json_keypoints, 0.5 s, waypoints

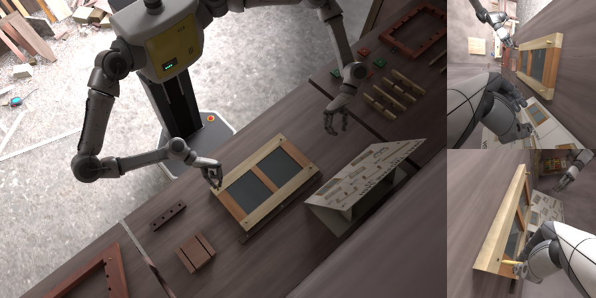R 551 -171 78, 72 -26 -65, 37 93 4, 0, tips 17 41 134, 17 61 135, 7 49 68, -11 46 60. L 719 336 174, 66 -24 -71, 34 94 0, 30, tips 15 -27 134, 25 -73 135, 6 -74 135, -11 -74 131. Base. Camera 1029 -380 1388, -40 23 -89, 62 78 -8
{"right": {"points": [464.7, -139.9, 156.3, 546.8, -180.4, 78.1, 554.3, -161.9, 78.9], "thumb": [17.0, 41.1, 134.3], "index": [17.3, 61.0, 135.3], "middle": [6.8, 48.9, 67.6], "ring": [-11.1, 46.3, 59.9]}, "left": {"points": [639.4, 364.0, 259.7, 727.4, 359.2, 174.5, 710.5, 311.8, 174.5], "thumb": [14.7, -27.2, 133.9], "index": [24.8, -73.5, 135.3], "middle": [6.1, -74.1, 135.2], "ring": [-11.2, -74.5, 131.4]}, "base": [0.0, 0.0, 0.000]}

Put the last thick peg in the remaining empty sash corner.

{"right": {"points": [464.7, -134.0, 146.3, 545.8, -178.9, 69.5, 553.3, -160.4, 69.1], "thumb": [18.0, 57.1, 128.8], "index": [19.6, 46.9, 129.5], "middle": [6.7, 48.4, 68.0], "ring": [-11.0, 46.1, 60.2]}, "left": {"points": [639.3, 363.9, 259.7, 727.4, 359.3, 174.5, 710.4, 311.5, 174.6], "thumb": [14.4, -26.5, 134.1], "index": [24.7, -73.0, 135.5], "middle": [6.1, -74.0, 135.2], "ring": [-11.3, -74.7, 131.4]}, "base": [0.1, 0.0, 0.000]}
